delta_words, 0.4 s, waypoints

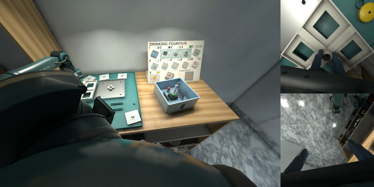R 396 163 -90, 0 100 0, -73 0 69, 110. L -408 422 467, 0 100 0, -79 0 -61, 25. Base. Head 43 46. Camera 483, 0 71 70, 100 0 0

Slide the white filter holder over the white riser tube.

R right 0 L right 82 up 38 near 5 ccw 1 close 25 B500500500
